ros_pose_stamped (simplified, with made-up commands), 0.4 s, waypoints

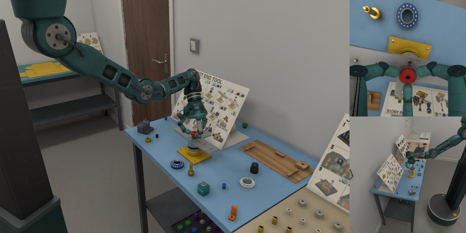R 545 -181 952, 0 0 -100, 67 74 0, 34, tips 0 -25 135, 22 12 136, -22 13 136. Base. Camera -353 -639 1529, 76 47 -44, 52 -85 -2
pose: {position: {x: 0.5447, y: -0.1811, z: 0.9521}, orientation: {x: 0.362, y: 0.932, z: 0.001, w: 0.000}}
gripper: {position: 0.0336}
thumb: {thumb_x: 0.0000, thumb_y: -0.0249, thumb_z: 0.1352}
index: {index_x: 0.0216, index_y: 0.0125, index_z: 0.1362}
middle: {middle_x: -0.0219, middle_y: 0.0127, middle_z: 0.1362}
base: {forward: 0.0000, left: 0.0000, turn_left: 0.000}

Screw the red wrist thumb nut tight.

pose: {position: {x: 0.5436, y: -0.1808, z: 0.9518}, orientation: {x: -0.070, y: 0.998, z: 0.002, w: 0.001}}
gripper: {position: 0.0345}
thumb: {thumb_x: 0.0000, thumb_y: -0.0255, thumb_z: 0.1357}
index: {index_x: 0.0221, index_y: 0.0124, index_z: 0.1362}
middle: {middle_x: -0.0217, middle_y: 0.0124, middle_z: 0.1361}
